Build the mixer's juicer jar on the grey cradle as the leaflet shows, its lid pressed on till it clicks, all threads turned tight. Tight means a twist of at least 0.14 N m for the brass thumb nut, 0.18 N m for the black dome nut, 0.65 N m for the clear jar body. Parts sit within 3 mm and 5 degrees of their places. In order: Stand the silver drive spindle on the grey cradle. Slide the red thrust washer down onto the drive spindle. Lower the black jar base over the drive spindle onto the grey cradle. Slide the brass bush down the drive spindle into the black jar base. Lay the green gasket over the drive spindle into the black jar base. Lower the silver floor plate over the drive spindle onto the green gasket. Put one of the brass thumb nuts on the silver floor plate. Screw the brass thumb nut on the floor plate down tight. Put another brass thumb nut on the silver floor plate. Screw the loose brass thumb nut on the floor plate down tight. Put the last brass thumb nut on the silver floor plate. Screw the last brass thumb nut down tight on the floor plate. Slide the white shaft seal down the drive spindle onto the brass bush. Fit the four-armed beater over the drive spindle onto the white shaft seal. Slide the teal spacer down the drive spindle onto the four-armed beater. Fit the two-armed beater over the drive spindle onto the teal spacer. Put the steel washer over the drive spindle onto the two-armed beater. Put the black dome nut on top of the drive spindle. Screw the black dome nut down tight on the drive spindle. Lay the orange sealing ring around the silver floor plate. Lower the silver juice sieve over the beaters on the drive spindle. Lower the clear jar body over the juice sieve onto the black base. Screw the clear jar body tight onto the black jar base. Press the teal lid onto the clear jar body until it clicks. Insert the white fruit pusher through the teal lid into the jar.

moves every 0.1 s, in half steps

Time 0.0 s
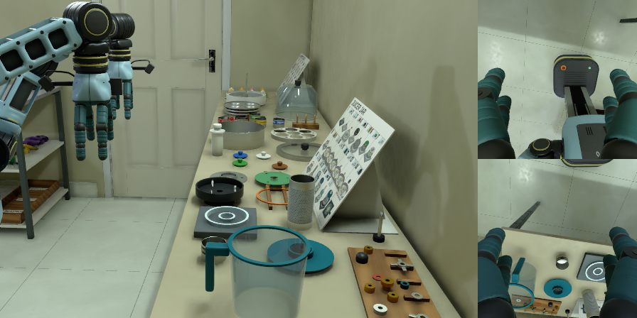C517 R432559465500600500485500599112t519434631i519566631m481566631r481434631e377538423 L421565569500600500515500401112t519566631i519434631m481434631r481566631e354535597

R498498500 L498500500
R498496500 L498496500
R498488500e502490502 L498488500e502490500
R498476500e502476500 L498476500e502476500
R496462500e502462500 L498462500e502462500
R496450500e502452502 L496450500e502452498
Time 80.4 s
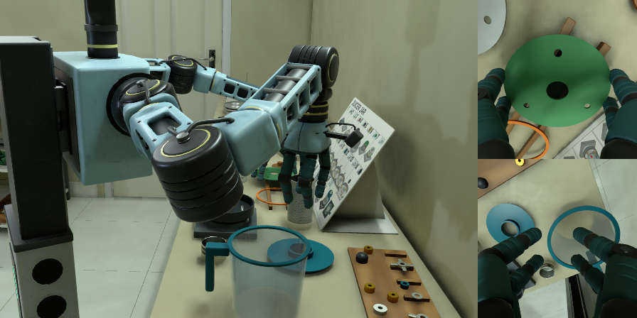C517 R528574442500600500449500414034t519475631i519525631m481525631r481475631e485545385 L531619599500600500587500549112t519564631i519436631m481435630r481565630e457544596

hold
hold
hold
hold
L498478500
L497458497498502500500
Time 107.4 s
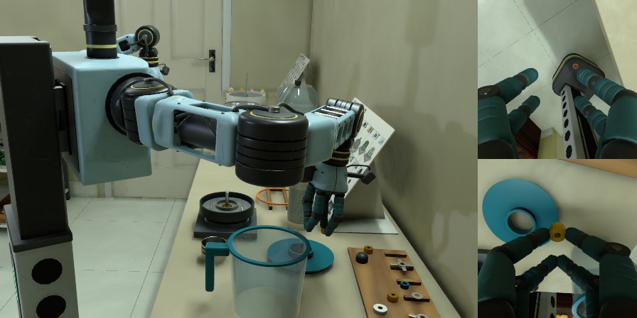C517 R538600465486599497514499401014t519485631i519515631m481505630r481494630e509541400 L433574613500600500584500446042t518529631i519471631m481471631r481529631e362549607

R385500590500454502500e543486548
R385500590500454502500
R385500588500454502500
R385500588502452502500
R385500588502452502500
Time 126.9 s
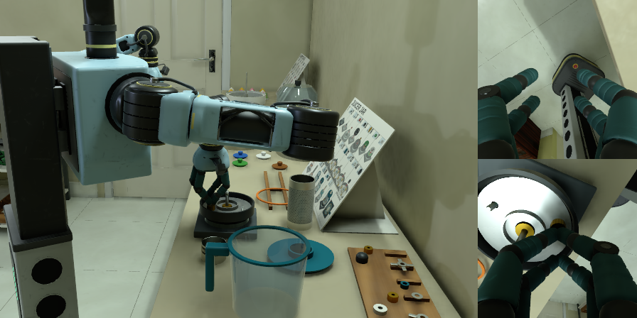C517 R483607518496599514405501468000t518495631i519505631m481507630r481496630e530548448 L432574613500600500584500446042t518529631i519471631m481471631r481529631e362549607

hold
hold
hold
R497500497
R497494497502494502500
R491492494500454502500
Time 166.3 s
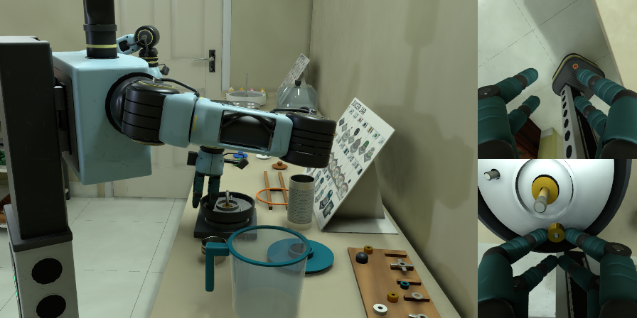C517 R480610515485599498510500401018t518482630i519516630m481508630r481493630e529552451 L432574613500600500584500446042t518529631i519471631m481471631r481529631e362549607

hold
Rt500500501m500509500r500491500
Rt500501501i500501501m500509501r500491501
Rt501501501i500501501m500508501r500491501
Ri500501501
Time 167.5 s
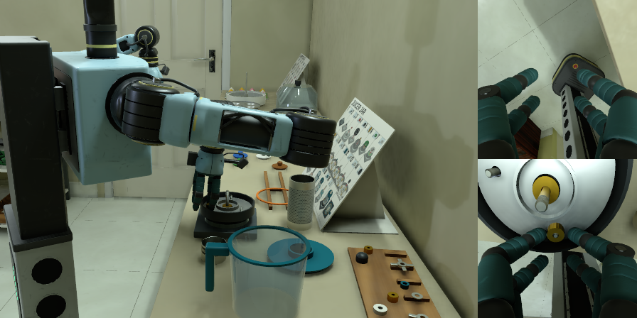C517 R480610514485599497517500401023t519480631i519519631m481519631r481481631e529552451 L432574613500600500584500446042t518529631i519471631m481471631r481529631e362549607

R502500490500428500500
R503500488500422500500t500505500i500495500m500495500r500505500
R502500490500442500500
Rm500495500
Rt500499500i500501500m500495500r500505500
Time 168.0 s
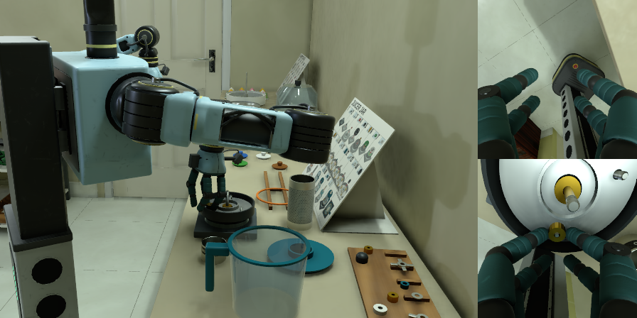C517 R480610513488599492554500416017t519483631i519517631m481515631r481485631e529551454 L432574613500600500584500446042t518529631i519471631m481471631r481529631e362549607

R501500496500496500500m500495500r500505500
Rm500495500
Rm500495500r500505500
Ri500499500m500495500r500505500
R498500498m500495500r500505500
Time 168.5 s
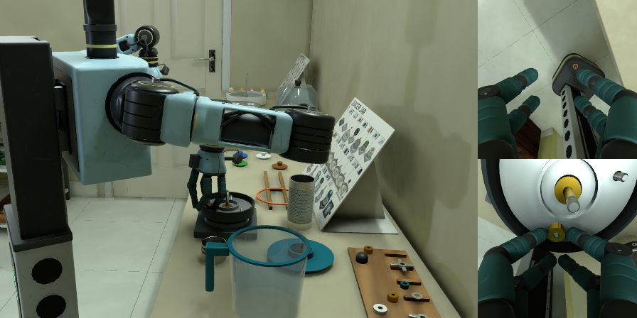C517 R480610513488599491555500417019t519482631i519518631m481508631r481492631e529551454 L432574613500600500584500446042t518529631i519471631m481471631r481529631e362549607

Rt500501500m500499500r500501500
Rt500509497i500487495m500488494r500511494
Rt500515494i500478490m500479488r500520488
R498500498502504500500t500512495i500482492m500483490r500517490
R498500502502520500500t500512495i500482492m500483490r500517491
R499498504500538500500i500481492e501498494
R499500506500556500500t500513495i500480491m500482490r500518490
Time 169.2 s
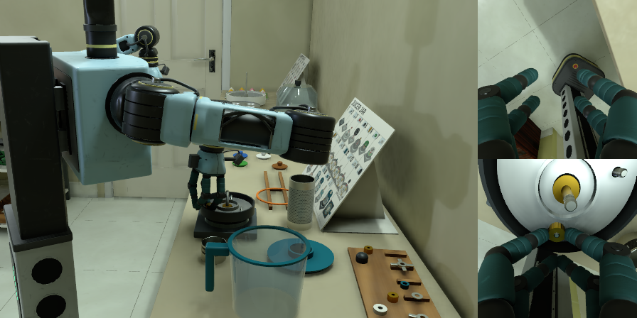C517 R480610513487599493548500412014t518484630i519515630m481505630r481495630e529552453 L432574613500600500584500446042t518529631i519471631m481471631r481529631e362549607

R499500506500562500500
R499500504500550500500t500514494i500478489m500480488r500520488
Rt500515494i500477489m500478487r500522487
hold
R498498498t501516493i500476488m500477486r500523486
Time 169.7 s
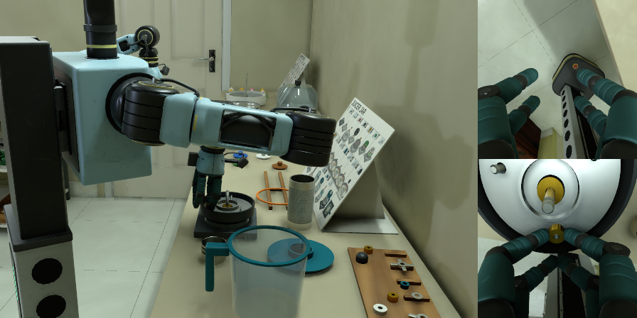C517 R480610514485599497520500402013t518485630i519514630m481505630r481495630e529552452 L432574613500600500584500446042t518529631i519471631m481471631r481529631e362549607

Rt501518492i500473486m500474483r500526484
Rt501520491i500471484m500472481r500528481
Rt500520490i500471483m500472480
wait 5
Rt501515494i500477489m500478487r500522487
Rt500505498i500492497m500492496r500508496
Rt500499500i500501500m500501500r500499500
Rt500497500i500503500m500503500r500497500
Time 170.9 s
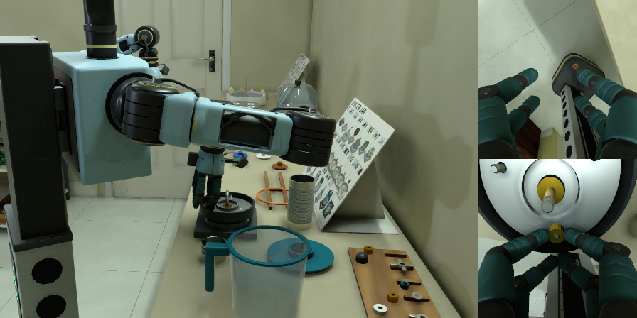C517 R480610514485599497520500402015t518484630i519515630m481506630r481494630e529552452 L432574613500600500584500446042t518529631i519471631m481471631r481529631e362549607

Rt500496500i500504500m500504500r500496500
hold
Rm500506500r500494500
Rt500501500m500509500r500491500
Rt500501501m500509501r500491501
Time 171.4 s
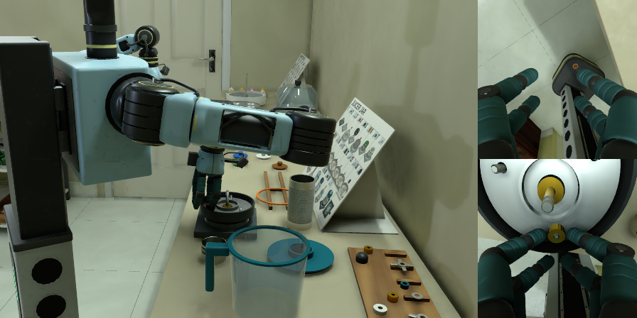C517 R480610514485599497520500402022t518480630i519519630m481513630r481487630e529552452 L432574613500600500584500446042t518529631i519471631m481471631r481529631e362549607

hold
hold
R499500496500486500500t501499500i500501500m500502500r500498500
R497500493500472500500
R497500493500462500500
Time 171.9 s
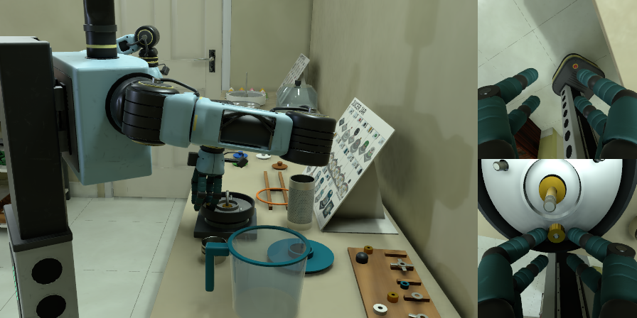C517 R480610514486599496526500403022t519481631i519519631m481519631r481481631e529552452 L432574613500600500584500446042t518529631i519471631m481471631r481529631e362549607

R499500494500460500500
R499500494500472500500
R499500496500484500500
R499500496
Rt500504500i500496500m500495500r500504500
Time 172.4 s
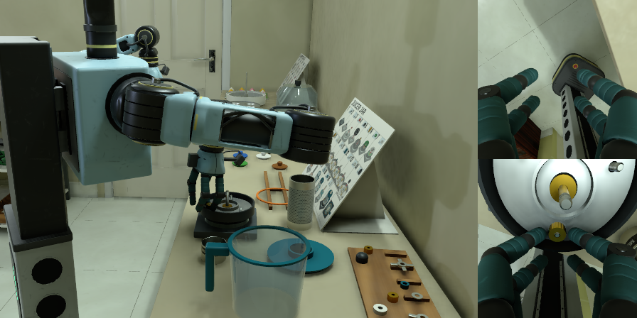C517 R480610513487599493543500410023t519480631i519520631m481520631r481480631e529551453 L432574613500600500584500446042t518529631i519471631m481471631r481529631e362549607

hold
Rt500504500m500495500r500504500
Rt499500500i500496500m500495500r500504500
Ri500501500m500495500r500504500
Rt500499500m500495500r500504500
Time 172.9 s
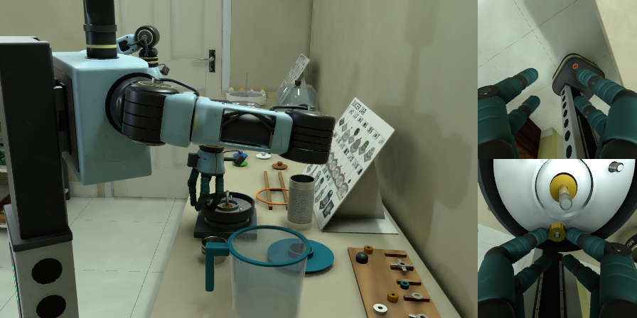C517 R480610513487599493543500410018t519483631i519517631m481513631r481485631e529551453 L432574613500600500584500446042t518529631i519471631m481471631r481529631e362549607

Rm500495500r500504500
Rm500495500r500504500
Rm500495500r500504500
Rm500496500r500504500
Rm500497500r500504500
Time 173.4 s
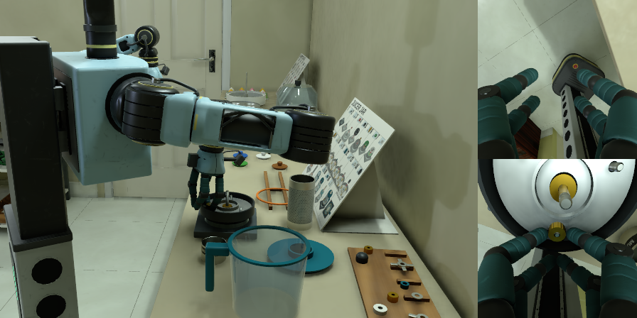C517 R480610513487599493543500410019t519482631i519518631m481506631r481491631e529551453 L432574613500600500584500446042t518529631i519471631m481471631r481529631e362549607

Rr500505500
Rt500508497i500487495m500487493r500512494
Rt500518493i500474488m500474484r500525485
Rt500521490i500470484m500469479r500529480
Ri500471484m500470479r500528480
Rt500521490i500469482m500468477r500530478
Rt500522489i500467480m500467474r500532476
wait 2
R502498498502504500500
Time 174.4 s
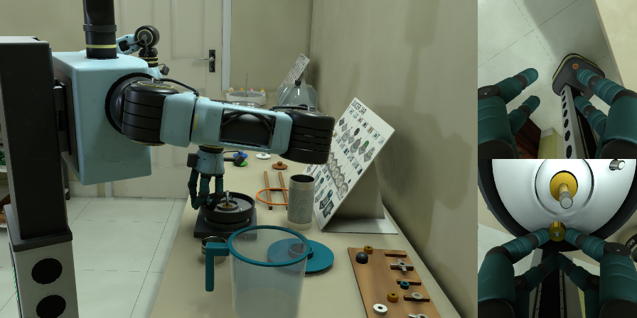C517 R479610513486599493543499410013t519485630i519514630m481504630r481495630e529552453 L432574613500600500584500446042t518529631i519471631m481471631r481529631e362549607

R502498498502510500500
R502498500502512500500
R500500500500512500500
hold
R500500498
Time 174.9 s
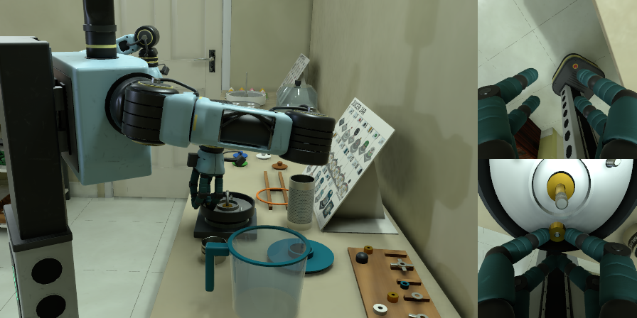C517 R479610514486599494537500407013t519485630i519514630m481504630r481495630e529552453 L432574613500600500584500446042t518529631i519471631m481471631r481529631e362549607

hold
hold
R500498498500504498500
R500498498500510498500
R500498500500512498500
R500500500502512500500
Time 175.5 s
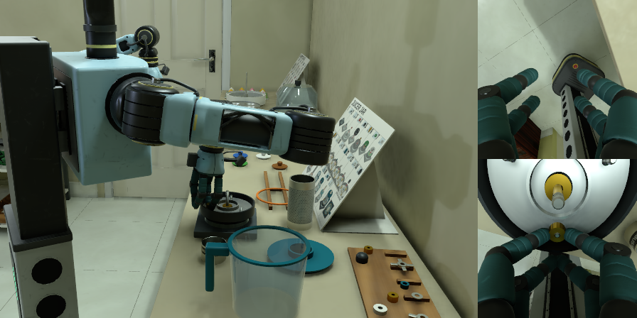C517 R480610514486599495534500406013t519485630i519514630m481504630r481495630e529552453 L432574613500600500584500446042t518529631i519471631m481471631r481529631e362549607

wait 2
Rt500517492i500474486m500473482r500526483
Rt500511496i500483492m500481489r500518490
Rt500509497i500485494m500483491r500515492
hold
R500498498500502500500
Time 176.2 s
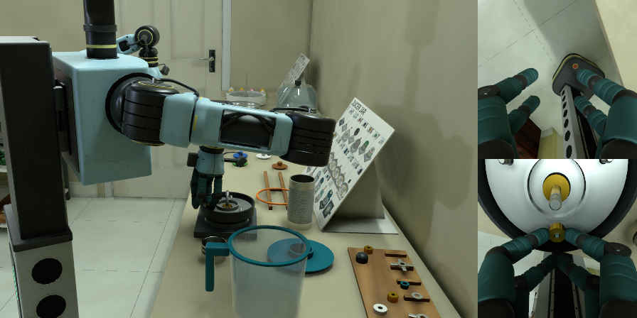C517 R480610514486599496530500405014t519485630i519515630m481504631r481494631e529552452 L432574613500600500584500446042t518529631i519471631m481471631r481529631e362549607

R500498498500506500500
R500498500500510500500
R500500500500512500500
R500500498500510500500
hold
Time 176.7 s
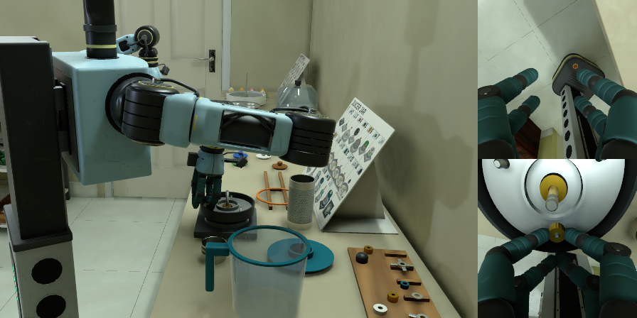C517 R480610514485599496524500403014t518485630i519515630m481504631r481494631e529552452 L432574613500600500584500446042t518529631i519471631m481471631r481529631e362549607

hold
Rt500513495i500482492m500480488r500519489
Rt500515493i500478489m500476485r500523486
Rt500517492i500475487m500473482r500526483
Rt501521490i500470483m500469478r500530479
R500498498500504500500t501515494i499477489m500476485r500523486
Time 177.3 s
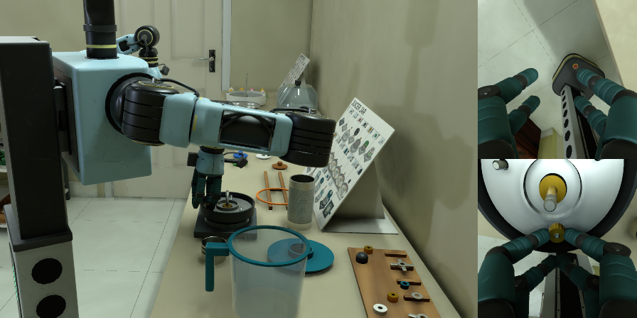C517 R480610514485599497523500403012t518485630i519514630m481504631r481494630e529552452 L432574613500600500584500446042t518529631i519471631m481471631r481529631e362549607

R500498500500510500500t501509497i499485494m500484491r500515492
R500498500500512500500t500512496i499482492m500480489r500519490
R500500500500512498500t500515494i499478489m500477485r500522486
Rt500517493i499475487m500473483r500526484
Rt500519491i499472484m500471479r500529481
